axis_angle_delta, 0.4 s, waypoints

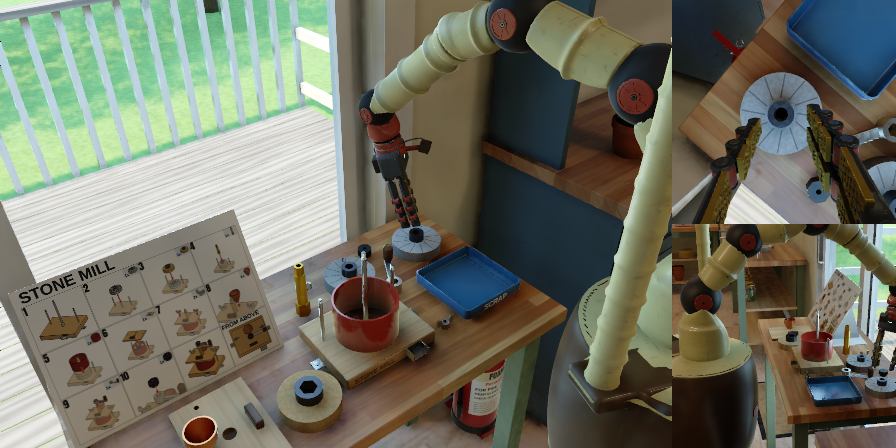R 614 259 106, -13 -25 -96, -90 44 0, 50. Camera -508 666 892, 81 -16 -56, -23 -97 -5

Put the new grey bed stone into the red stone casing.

position: 0.5 -1.0 -2.3; rotation: -0.50 -0.47 0.72 0.7
